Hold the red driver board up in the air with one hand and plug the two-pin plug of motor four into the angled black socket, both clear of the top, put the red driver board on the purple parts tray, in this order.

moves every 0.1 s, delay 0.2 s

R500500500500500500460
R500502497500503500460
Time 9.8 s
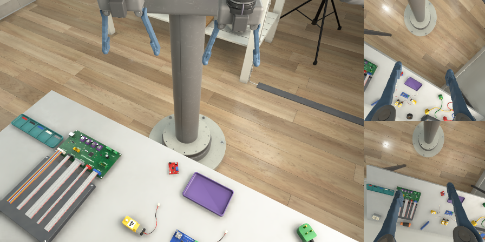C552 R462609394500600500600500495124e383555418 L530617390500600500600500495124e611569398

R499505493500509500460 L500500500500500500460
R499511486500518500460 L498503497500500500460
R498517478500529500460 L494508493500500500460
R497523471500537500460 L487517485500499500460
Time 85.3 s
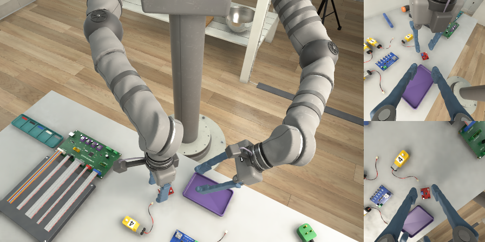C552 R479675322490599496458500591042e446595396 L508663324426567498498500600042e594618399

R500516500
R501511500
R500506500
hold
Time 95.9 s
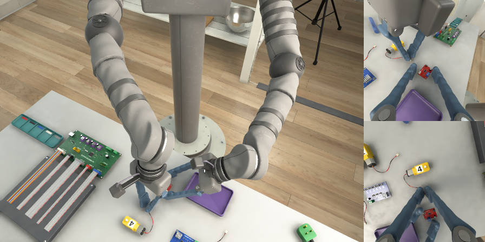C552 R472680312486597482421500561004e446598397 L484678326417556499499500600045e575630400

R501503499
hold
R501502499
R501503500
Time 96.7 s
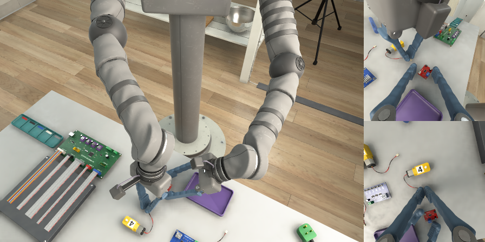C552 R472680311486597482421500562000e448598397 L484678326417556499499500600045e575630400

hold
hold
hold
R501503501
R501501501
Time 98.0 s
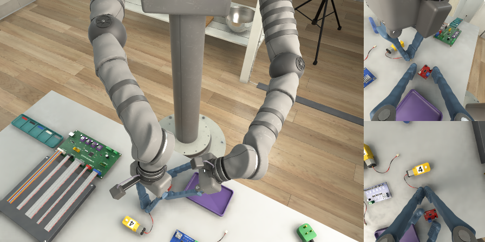C552 R472680311486597482421500562000e448598397 L484678326417556499499500600045e575630400

hold
R500500500 L500500500
hold
hold
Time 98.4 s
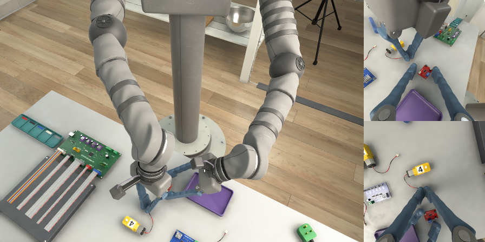C552 R472680311486597482421500562000e448598397 L484678326417556499499500600045e575630400

hold
hold
R500498500 L500499500
R500496500 L500499500500500500491
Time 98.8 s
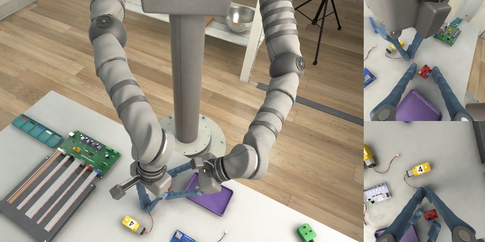C552 R472680311486597482421500562000e448598397 L484678326417556499499500600045e575630400

R500494500498500501500
R501494500497500502514
hold
R500497500
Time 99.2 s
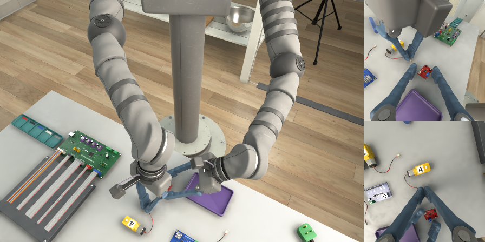C552 R472679311486597481421500562000e445597397 L484678326417556499499500600044e576630400

hold
R500499500
hold
hold
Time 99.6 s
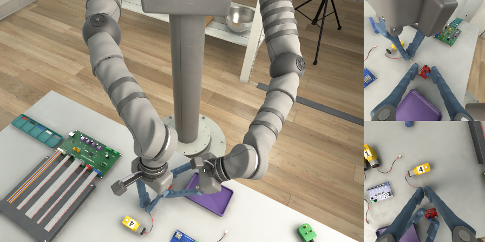C552 R472678311484597480421500562012e444597397 L484678326417556499499500600036e576630400

hold
hold
hold
L500500500500500500495
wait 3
L500500500500500500490
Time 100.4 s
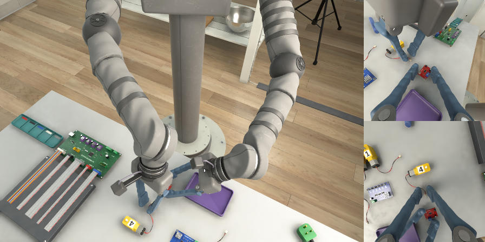C552 R472678311484597480421500562014e444597397 L484678326417556499499500600032e576630400

L500500500500500500490
L500500500500500500490
hold
hold
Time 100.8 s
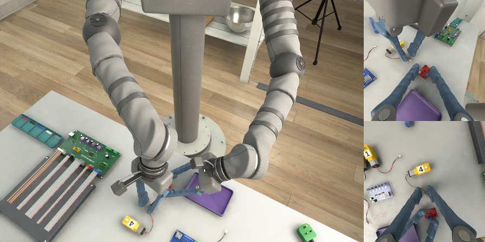C552 R472678311484597480421500562014e444597397 L484678326417556499499500600031e576630400

hold
L500498499500498500500
L499495498500495500500
L499493495500488500500
L498492492500482500500
L497494489500475500500
L496496488500471500500
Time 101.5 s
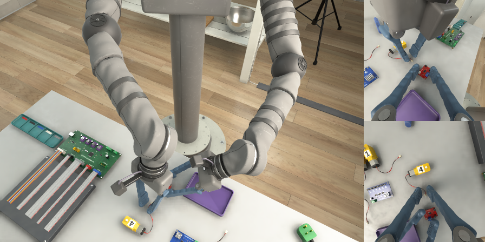C552 R472678311484597480421500562014e444597397 L483677325418556493491500600031e577631401

L496499488499469500500e510522522
L497501489499470501500
L498502492499476501500
L499501494499482501500
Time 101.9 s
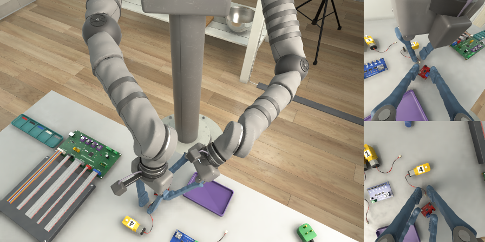C552 R472678311484597480421500562014e444597397 L482676321425557466459500591031e583637408

hold
hold
hold
hold
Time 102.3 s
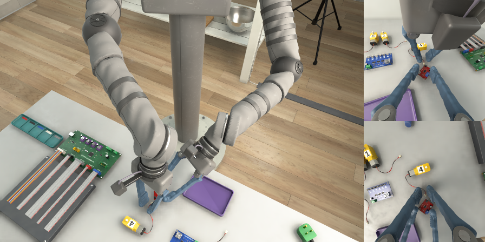C552 R472678311484597480421500562014e444597397 L482676320432556452442501582031e582642413

L499501499
L497501497
L496501496
L496501496
L498502497
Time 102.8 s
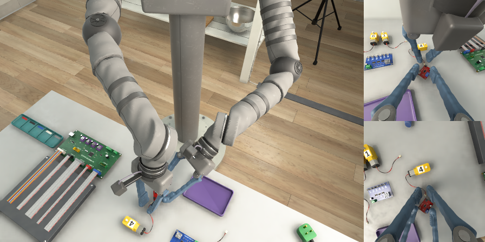C552 R472678311484597480421500562014e444597397 L481676319432556452442501582031e581642412

L499503499
L500504500
L500504500
L500503500
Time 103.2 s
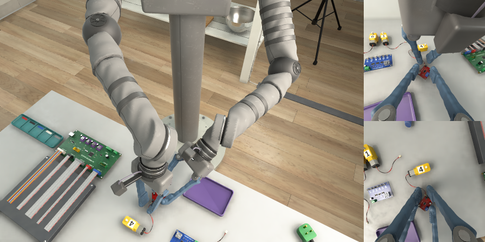C552 R472678311484597480421500562014e444597397 L481677318433556452442501582031e580642412

hold
hold
hold
R500501500500498500496
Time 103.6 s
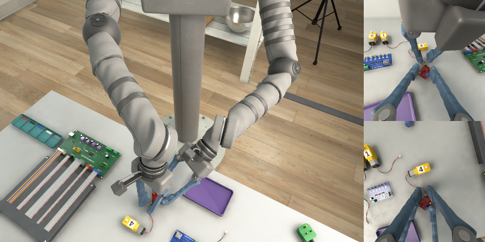C552 R472678311484597480421500562014e444597397 L481678318432556452442501582031e580642412

R499503500500497500500
R499504501
R499505500
R500505500
R500505500
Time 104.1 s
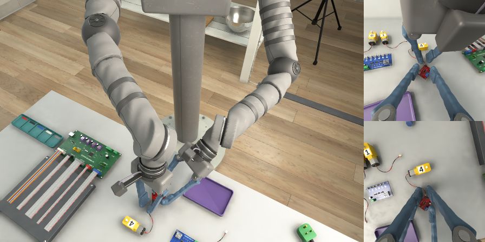C552 R472679311485597479420500560010e443597397 L481678318432556452442501582031e580642412

R500504500
R500503500
R500503500
R501503500
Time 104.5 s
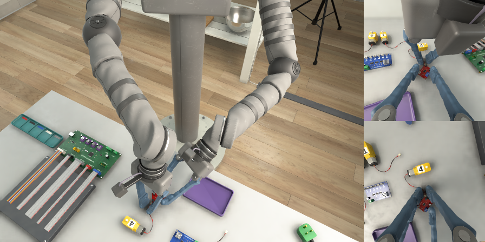C552 R472680311485597479420500560010e444598397 L481678318432556452442501582031e580642412

hold
hold
hold
R500502501
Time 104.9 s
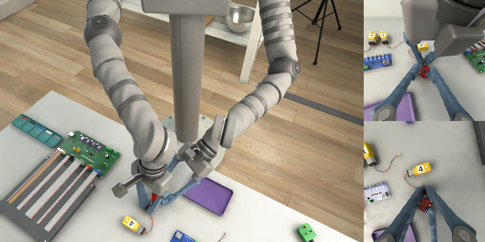C552 R472681311485597479420500560010e444599397 L481678318432556452442501582031e580642412

R500502501500500500495
R500502501500500500495
R500502501500500500495
hold
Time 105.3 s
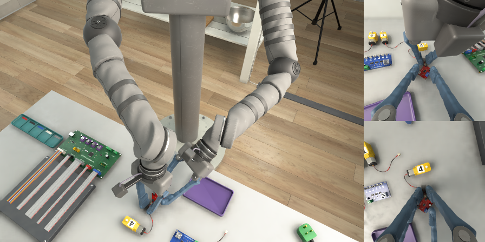C552 R472681311485597479420500559010e444599397 L481678318432556452442501582031e580642412

hold
hold
hold
hold
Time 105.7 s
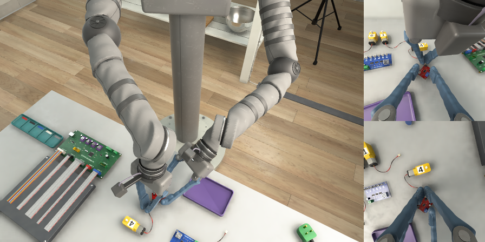C552 R472680311485597479420500559000e444598397 L481678318433556452442501582031e580642412

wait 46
R500502501
R500501500500500500505
hold
hold
hold
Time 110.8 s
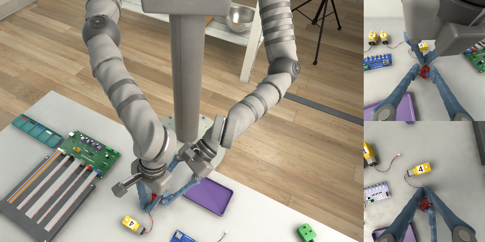C552 R472680311485597479420500559000e443598397 L481678318432556452442501582031e580642412

hold
R500498500
R500497501
R500496501
R500496501
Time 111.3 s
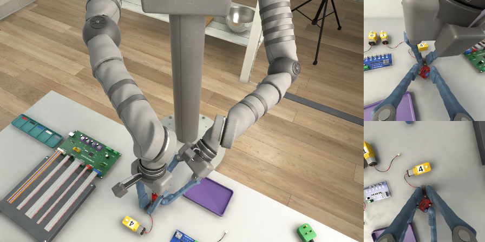C552 R472681312485597479420500559011e444598397 L481678318432556452442501582031e580642412

hold
hold
hold
hold
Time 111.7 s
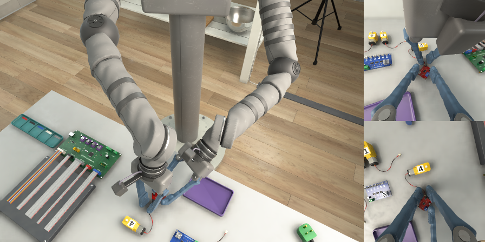C552 R472679312485597479420500559011e442598397 L481678318432556452442501582031e580642412

hold
L501501501
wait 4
L501501501
hold
hold
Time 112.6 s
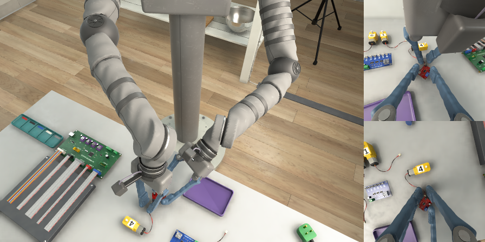C552 R472679312485597479420500559011e442598397 L481678318432556452442501582031e580643412

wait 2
L500500500
L500499500
L500497500
L499497500
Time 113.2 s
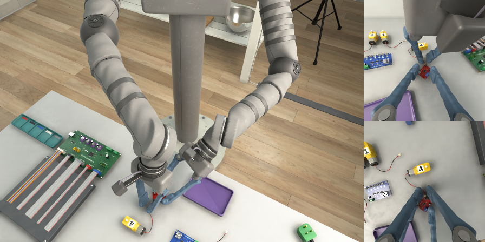C552 R472679312485597479420500559011e442598397 L481678319432556452442501582031e580643412

L498497499
hold
L499501500
L500503500
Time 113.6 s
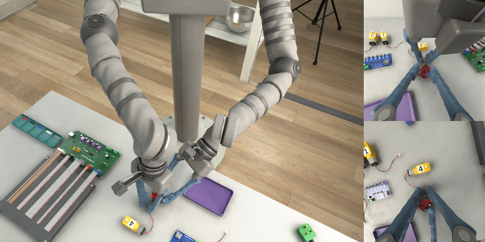C552 R472679312485597479420500559011e442598397 L481677319433556452442501582031e580642412

L500504500
hold
hold
hold
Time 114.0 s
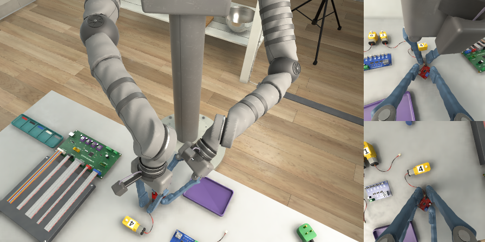C552 R472679312485597479420500559011e442598397 L481678318432556452442501582031e580643412

hold
hold
hold
hold
L501501500
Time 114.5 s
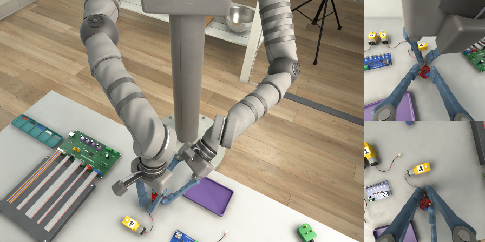C552 R472679312485597479420500559011e442598397 L481678318433556452442501582031e580643412

L501501501
hold
hold
hold
hold
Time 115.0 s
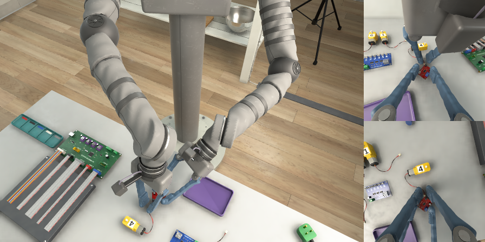C552 R472679312485597479420500559011e442598397 L481678319432556452442501582031e580643412

hold
R501501499500500500503
R501502499500500500503
R501503499500500500503
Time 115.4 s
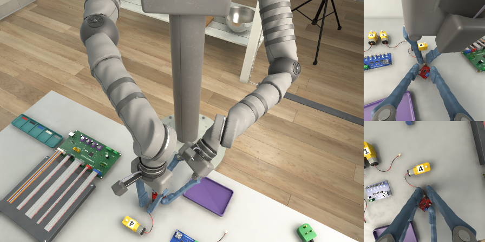C552 R472679312485597479420500559011e443598397 L481678319432556452442501582031e580643412

R500503500500500500503
R500503500500500500495
R500503500
hold
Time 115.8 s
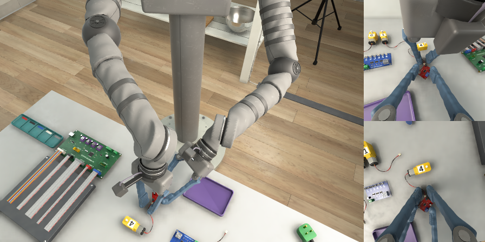C552 R472680312485597479420500559014e444598397 L481678319432556452442501582031e580643412

R500502500
R500502500
hold
R500502500
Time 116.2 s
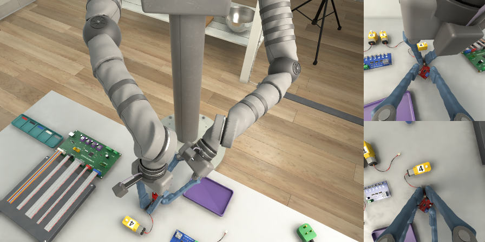C552 R472681312485597479420500560008e444598397 L481678319432556452442501582031e580643412

hold
hold
R500500500500501500500
R500499499500502500500
hold
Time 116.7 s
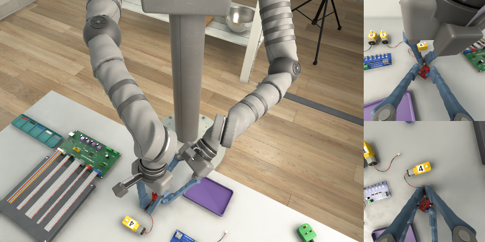C552 R472681312485597479420500560008e444599397 L481678319432556452442501582031e580643412

R500500499
R500501500500501500500
hold
hold
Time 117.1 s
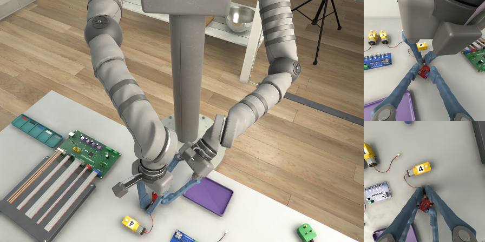C552 R472681311484597479421500561008e445599397 L481678319432556452442501582031e580643412

R500500500500500500492
hold
hold
hold
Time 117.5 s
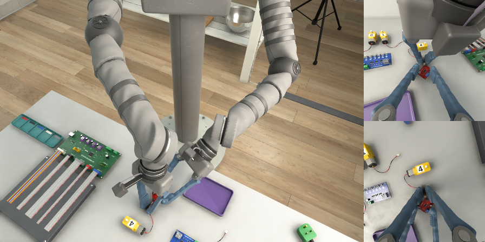C552 R472681311484597479421500561002e445599397 L481678319432556452442501582031e580643412

hold
hold
hold
hold
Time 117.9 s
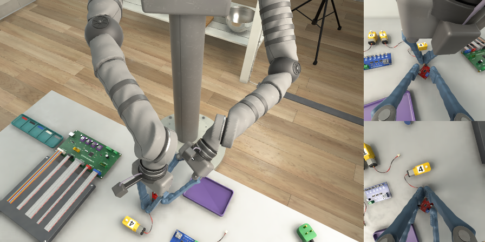C552 R472680311484597479421500561000e445598397 L481678319432556452442501582031e580643413

hold
hold
R500501501500500500504
hold
hold
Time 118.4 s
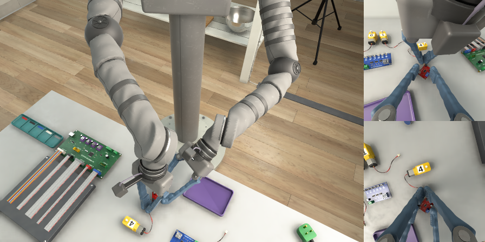C552 R472680311484597479421500561000e445598397 L481678319432556452442501582031e580643413

hold
hold
hold
hold
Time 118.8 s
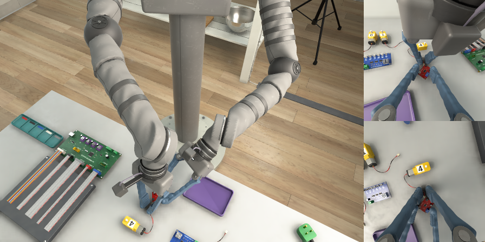C552 R472681312484597479421501561010e445599397 L481678319432556452442501582031e580643412

hold
hold
L500500499
R500499499 L501498499
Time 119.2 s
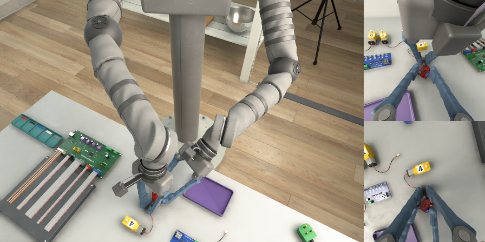C552 R472681312484597479421500561010e445599397 L481678319432556452442501582031e580643412

R501499499
R502499499 L502498499
hold
R501500500 L501500499
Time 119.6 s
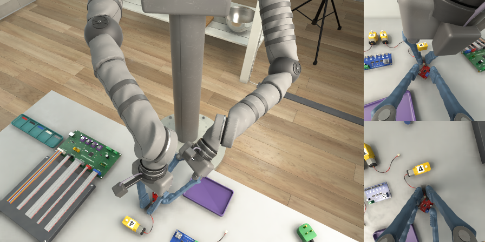C552 R472680311484597479421500561010e445598397 L481678319433556452442501582031e580642412

L501501499
L501502499
R500501500
L501502500
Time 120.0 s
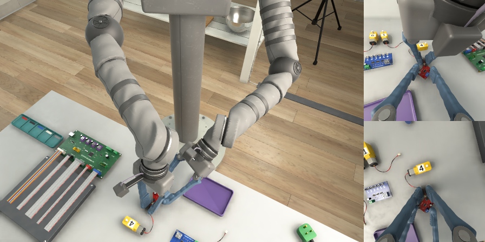C552 R473680311484597479421500561010e445598397 L481678318433556452442501582031e581642412

hold
hold
hold
hold
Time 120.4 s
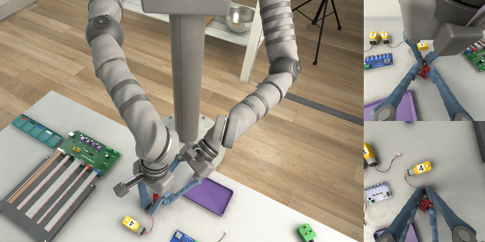C552 R473681311484597479421500561010e446599397 L481678318432556452442501582031e581642412

L501501499
hold
hold
hold
hold
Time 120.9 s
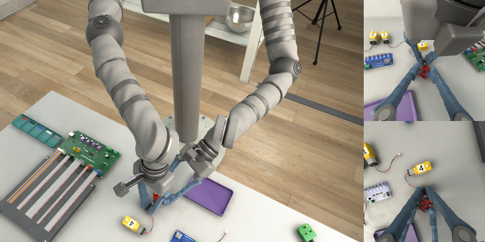C552 R473681311484597479421500561010e446599397 L482678318432556452442501582031e581642412

L501501499501500498500
L501501499502500497500
L500501499503500496500
L499500500502500496500
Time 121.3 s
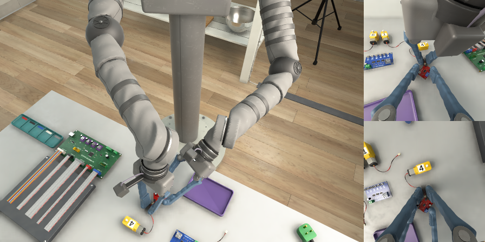C552 R473681311484597479421500561010e446599397 L482678318433557452442501582031e580642412

hold
L500500500501500499500
L500500500
hold
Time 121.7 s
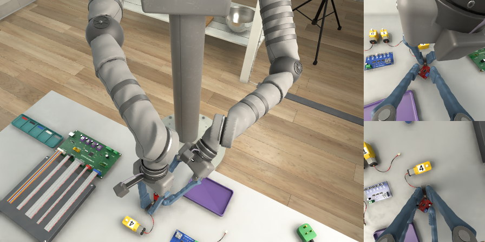C552 R473681311484597479421500561010e446599397 L482678318435560453442501582031e580640410

hold
hold
hold
R500501500
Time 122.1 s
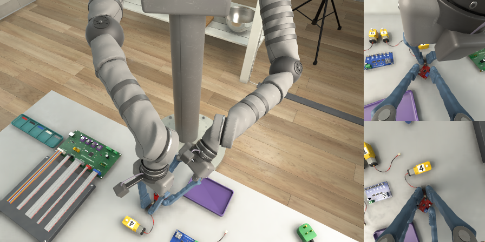C552 R473681311484597479421500561010e446599397 L482678318435560454442500582031e580640410

hold
hold
hold
R500501500500500500490
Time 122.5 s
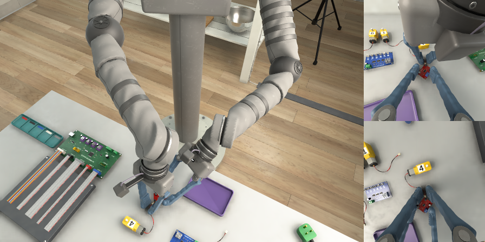C552 R473681311484597479421500561010e446599397 L482678318435560454442500582031e580640410

hold
hold
hold
hold
